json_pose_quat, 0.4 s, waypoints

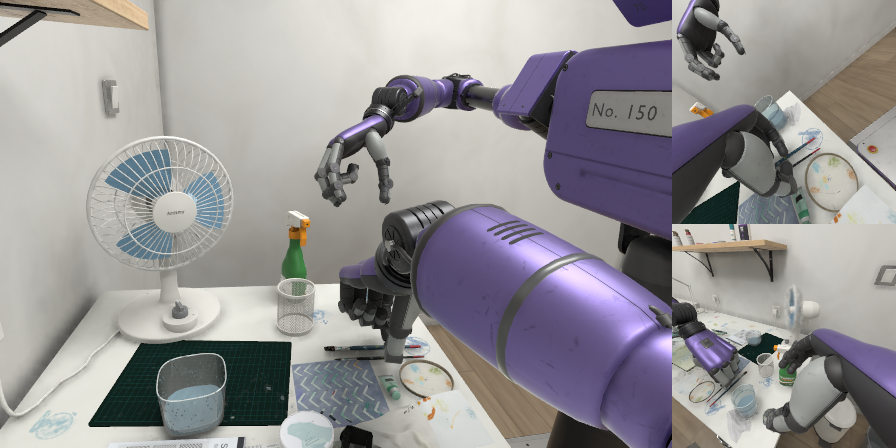R 551 -349 1004, -8 56 -83, 99 17 2, 100, tips 26 18 218, 42 145 219, 12 145 220, -17 71 115, -37 68 104. L 565 -32 783, 0 -3 -100, 6 100 -3, 1, tips 30 -62 196, 34 -103 198, 8 -76 130, -17 -70 116, -38 -68 104. Camera 816 567 1247, -21 -92 -33, -98 19 7
{"right": {"position": [0.551, -0.349, 1.004], "rotation": [0.219, -0.613, -0.733, -0.198], "gripper": 0.100, "thumb": [0.026, 0.018, 0.218], "index": [0.042, 0.145, 0.219], "middle": [0.012, 0.145, 0.220], "ring": [-0.017, 0.071, 0.115], "little": [-0.037, 0.068, 0.104]}, "left": {"position": [0.565, -0.032, 0.783], "rotation": [0.000, 0.028, 0.999, -0.017], "gripper": 0.001, "thumb": [0.030, -0.062, 0.196], "index": [0.034, -0.103, 0.198], "middle": [0.008, -0.076, 0.130], "ring": [-0.017, -0.070, 0.116], "little": [-0.038, -0.068, 0.104]}}

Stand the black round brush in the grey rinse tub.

{"right": {"position": [0.551, -0.350, 1.003], "rotation": [0.218, -0.614, -0.733, -0.195], "thumb": [0.026, 0.019, 0.218], "middle": [0.012, 0.146, 0.220]}, "left": {"position": [0.564, -0.031, 0.757], "rotation": [0.001, 0.028, 0.999, -0.018], "gripper": 0.002, "ring": [-0.017, -0.071, 0.115], "little": [-0.036, -0.068, 0.104]}}
